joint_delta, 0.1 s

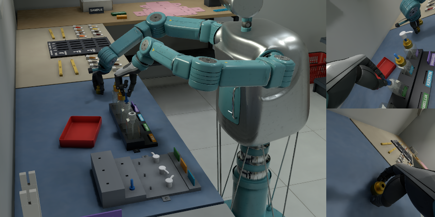R joints 106 45 -121 71 67 -78 114, 593 -465 17, 0 0 -100, 17 -99 0, 46, tips 15 16 124, 24 77 125, 6 77 125. L joints 109 17 -91 93 70 -65 53, 553 -35 174, 1 -3 -100, -86 50 -2, 0, tips 15 -38 125, 16 -56 126, 7 -44 66. Torso joints 260. Base. Camera 861 1461 839, -26 -86 -43, -96 29 0

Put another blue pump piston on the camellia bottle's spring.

R500500500500500500499499t499500500i500500500m500501500 L500500500500500500499500t500493498i501508498m500500500 B500500500
